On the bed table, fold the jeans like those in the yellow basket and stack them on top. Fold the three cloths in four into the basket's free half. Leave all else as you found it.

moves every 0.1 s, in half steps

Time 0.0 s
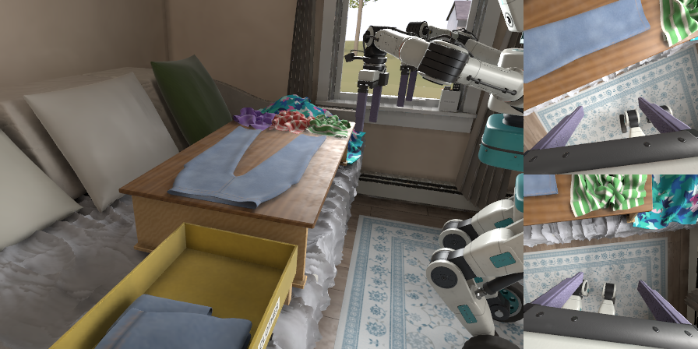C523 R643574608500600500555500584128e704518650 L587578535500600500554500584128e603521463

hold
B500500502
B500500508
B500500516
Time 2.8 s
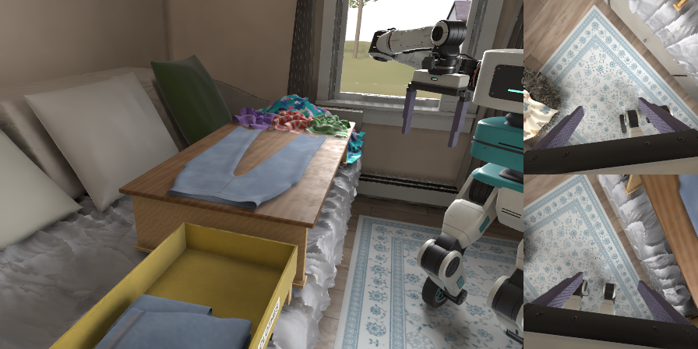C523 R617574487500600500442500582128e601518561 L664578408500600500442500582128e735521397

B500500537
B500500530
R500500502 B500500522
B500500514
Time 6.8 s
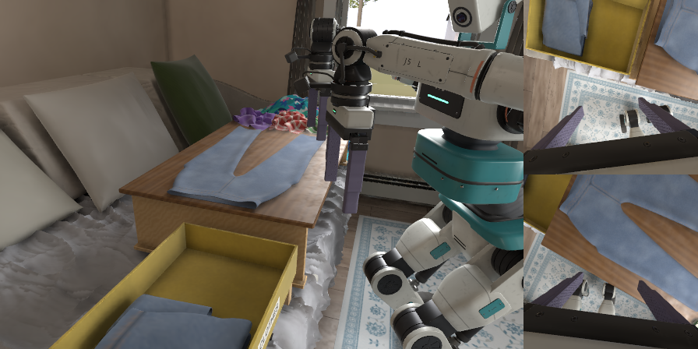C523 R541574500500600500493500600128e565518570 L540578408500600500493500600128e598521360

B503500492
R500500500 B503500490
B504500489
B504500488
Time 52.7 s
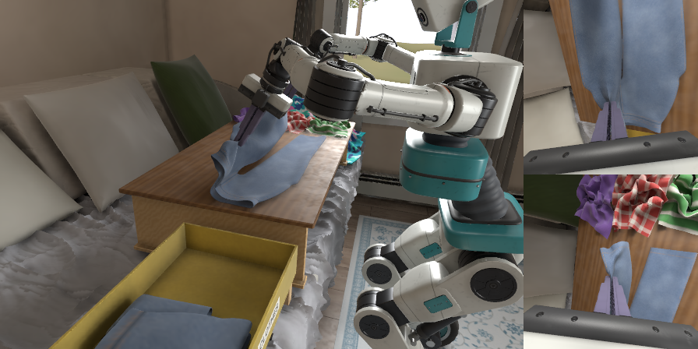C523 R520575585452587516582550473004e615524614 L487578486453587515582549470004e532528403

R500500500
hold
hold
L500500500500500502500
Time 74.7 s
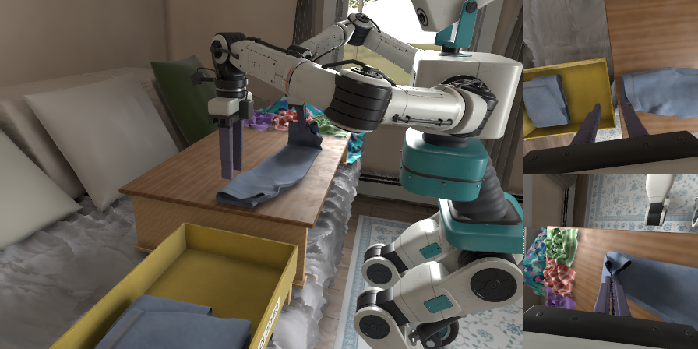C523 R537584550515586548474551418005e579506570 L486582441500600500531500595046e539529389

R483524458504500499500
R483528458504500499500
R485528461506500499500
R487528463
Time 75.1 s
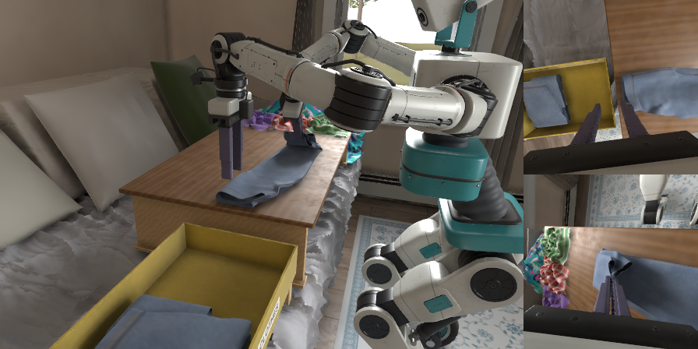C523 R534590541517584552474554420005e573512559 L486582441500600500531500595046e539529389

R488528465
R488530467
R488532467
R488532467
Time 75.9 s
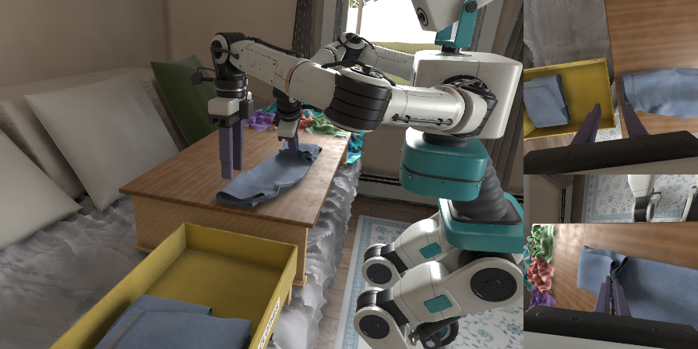C523 R530600530516584552474554420005e568521547 L486582441500600500531500595046e539529389

hold
R500500500500500500510
R498500500500500500504
R498500500500500500510
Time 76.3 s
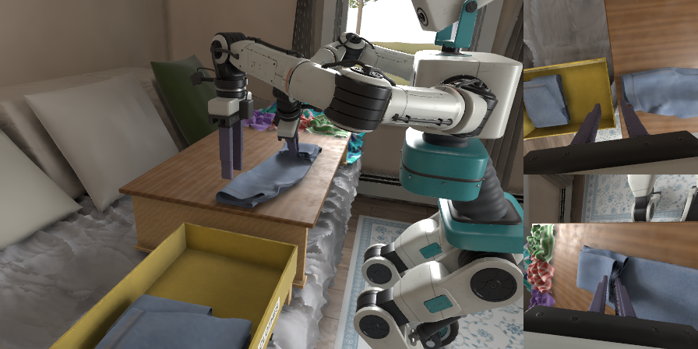C523 R530600530516584551474554420015e568521548 L486582441500600500531500595046e539529389

hold
R500500498500500498508
R499498496
R497496493498500500500
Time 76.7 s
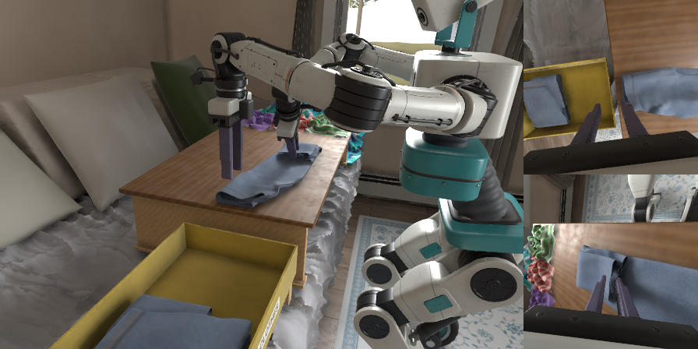C523 R530600530517584552474554420022e568521547 L486582441500600500531500595046e539529389

R498486491493500503500
R496476487487500506500
R493462480483500505500
R492454476483500503503
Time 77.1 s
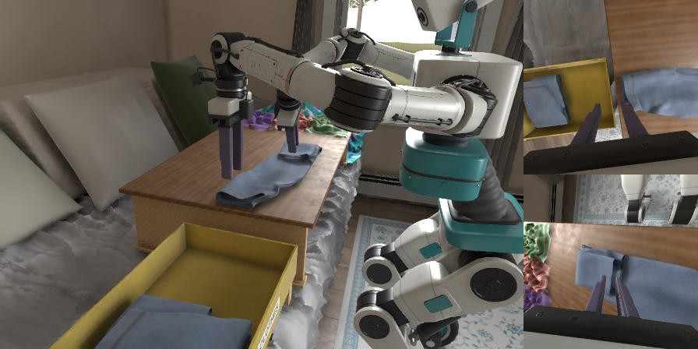C523 R529593526514589543473545415022e570517550 L486582441500600500531500595046e539529389

R495468485
R499490496498502502500
hold
R500500500500500500500
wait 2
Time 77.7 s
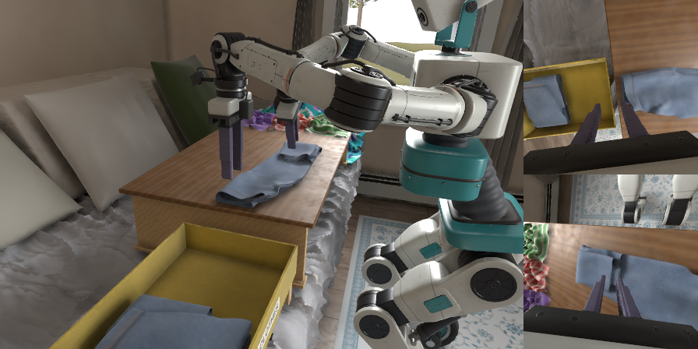C523 R528590525513591540472542414025e570515551 L486582441500600500531500595046e539529389

R505494517492486499504 L498500500
R510486532486472497509 L498500502
R513482539482468499500 L499500504
R513484539482468499505 L499502504500500500503
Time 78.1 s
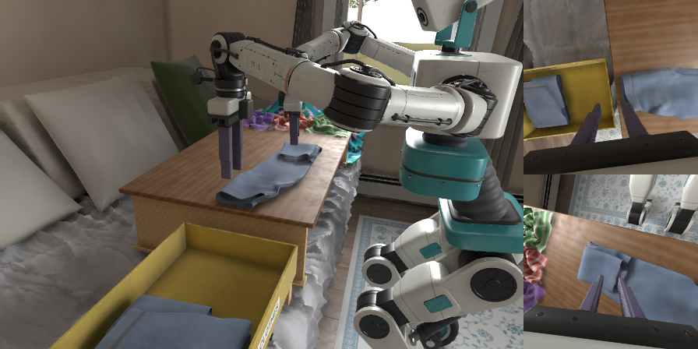C523 R530588530508594534488535407034e574512563 L486582441500600500531500595046e539529390

R513484539484470497500 L499502504
R515486539484470497506 L501502506
R513488539484468497500 L501502506
R513488539484468497505 L500504508
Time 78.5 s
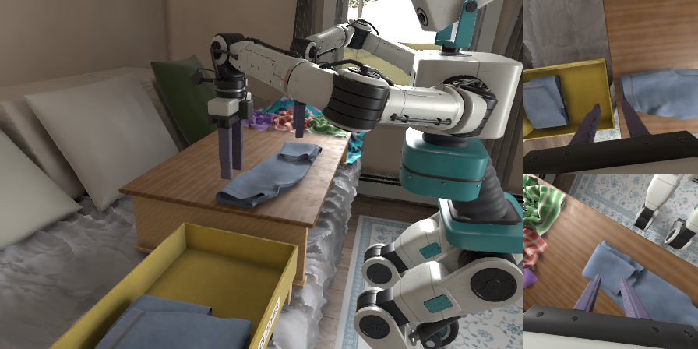C523 R533585539502597523511523403045e581510579 L486582443500600500531500595049e538529390

R513488539482470497500 L500504508
R513490541482470497505 L501504506
R515494541484468497500 L500504508
R515496539484468497505 L502506509500500500503
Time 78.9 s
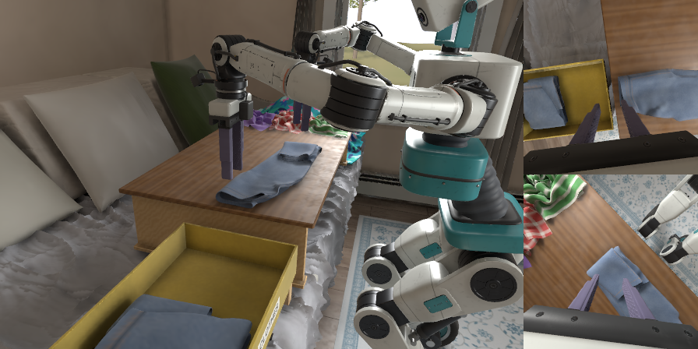C523 R536583548500599511535510407055e590513593 L486583444500600500531500595049e538529391

R513496541484468497500 L502506509
R513496541484468497504e541514542 L502506511
R513500541490468498500 L502508513502500498500
R515500541498468500504 L502510513506500499500
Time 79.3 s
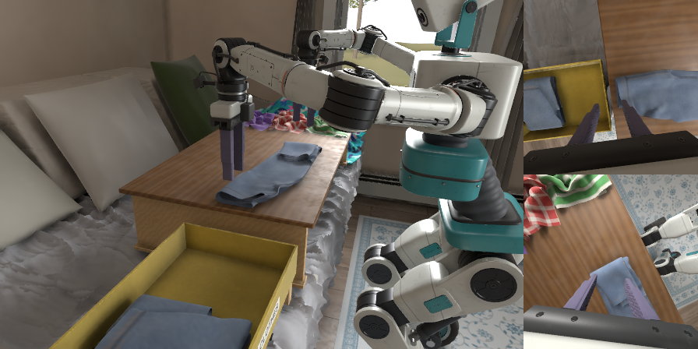C523 R539582557500600500557500418064e599516603 L487585447501600501531499595052e537530392

R515500541500466500500 L502514513508500500500
R515500541500466500504 L505518515507500497500
R512500543502466498500 L505520519507500497500
R512500543502466498504 L505522519507500497500
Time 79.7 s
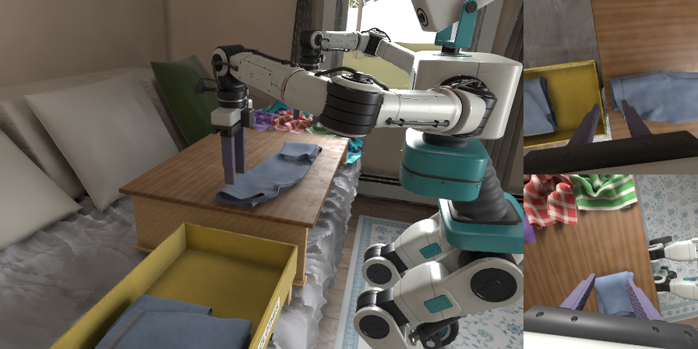C523 R542582567500600500577500436072e605519608 L488588450502600506531494595052e537532392

R514500543500466500500 L505526519507500497500
R514500543500466500504 L506528523508500500500
R514500543500466500500 L506528523508500500500
R513500539500468500500 L507528520507500497500e500504500
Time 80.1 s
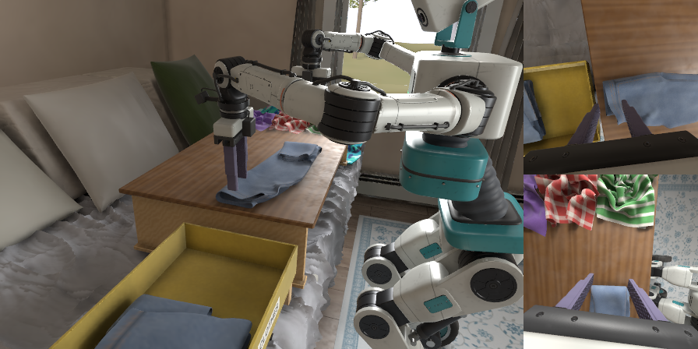C523 R545582576500600500591500458080e611521612 L489594455503599512531488594052e537535392

R508500524500482500500 L504518513e500502500
R502500509
hold
L500500500
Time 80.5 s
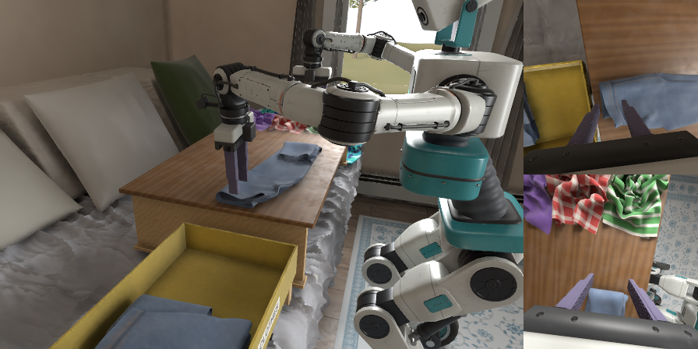C523 R546582579500600500594500466080e613522613 L489597456504599513531486594052e537535392

R499502496
R491510472500498498500 L500504502
R484518446500496498497 L500510502
R479524439 L500514500
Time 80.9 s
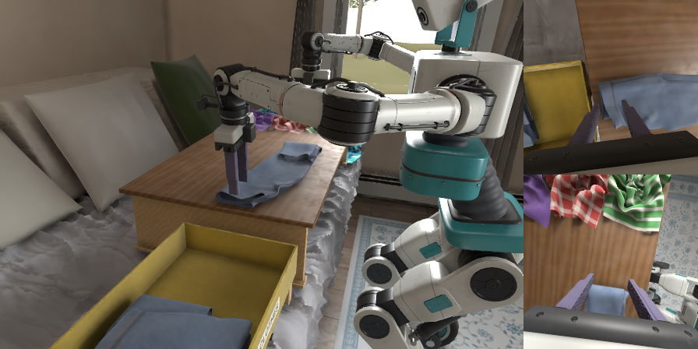C523 R544584573501600500594499467080e608522611 L489598457504599513531486594052e536535392

R482524444502498500500 L500512500
R485524450e469498480 L500512502
R486526457500498502500e473498481 L500512502
R488526467 L500510502
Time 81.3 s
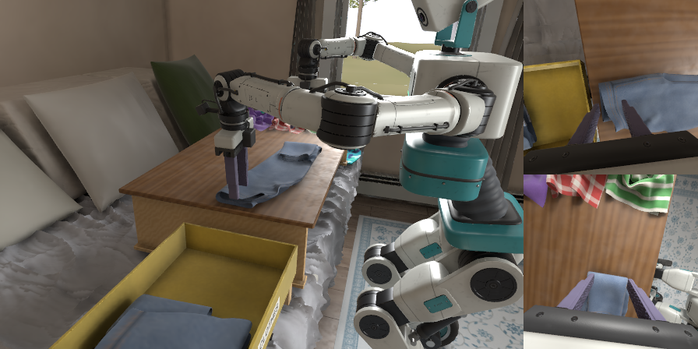C523 R540590562500600501595500468077e601522606 L489601457504599513531486594052e536537392

R492526478500498500500 L500510502
R494526487500498500497 L500512500
R498528491 L498510500
R499528494498500500497 L498508500
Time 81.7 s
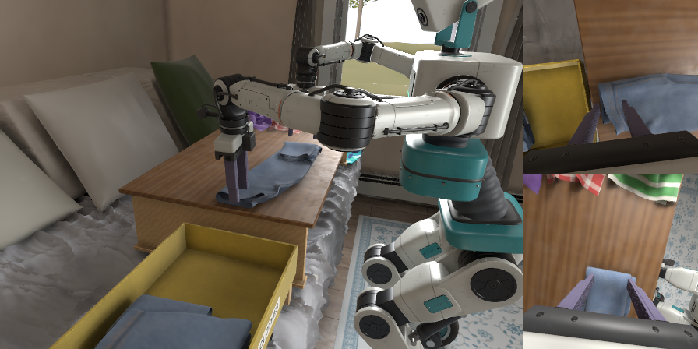C523 R539596558501600501595500469077e597524605 L489603457504599513531486594052e536538392

R499528494500500500497 L500510500
R499530496 L500510500
R498528498 L498508500
R500516500 L500506500
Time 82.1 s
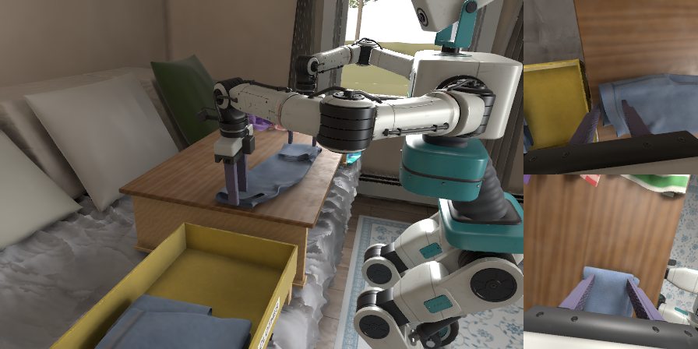C523 R539602558501600501595500469074e596527604 L489605457504599513531486594052e536538393

R500506500
hold
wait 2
R500502500 L500502500
R500504500 L500506500
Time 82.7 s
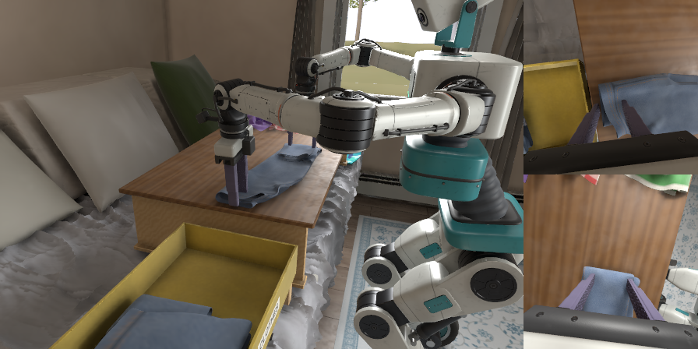C523 R539603558501600501595500469074e596527604 L489605457504599513531486594052e536539392

R500504500 L500508500
R500504500 L500506500
L500506500
R500504500 L500506500
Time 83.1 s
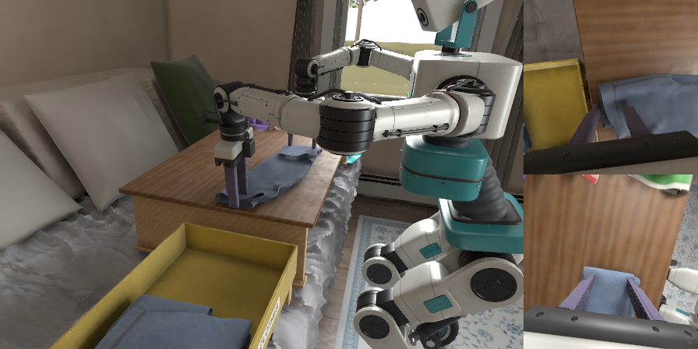C523 R539604558501600501595500469074e596528604 L489607457504599513531486594052e536539392

L500506500
R500504500 L500508500500500500495
R500504500
R500504500 L500508502
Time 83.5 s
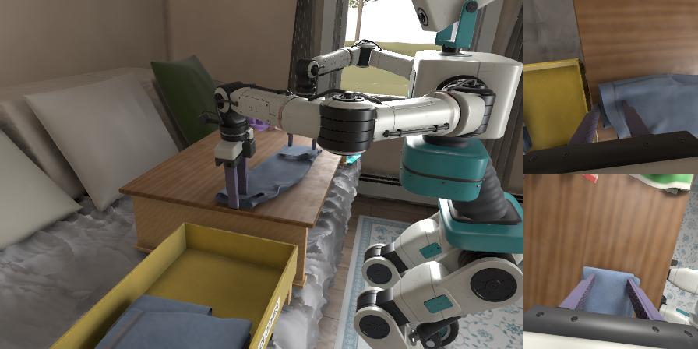C523 R539604557500600501595500469074e596528604 L489607457504599513531487594050e536539392

R500504500
R500506500 L501506504502500500492
L501506506
L501504506502500498493
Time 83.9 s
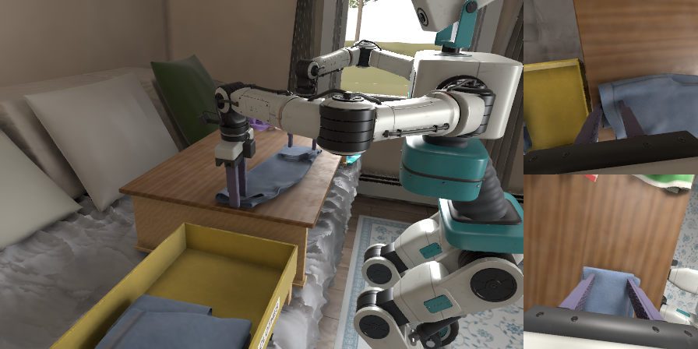C523 R539605557500600501595500469074e596528604 L489607457503599513531487594040e536539392

R500504500 L502506509
L503506507500500500493
L504506509
R500506502 L503508507500500500493
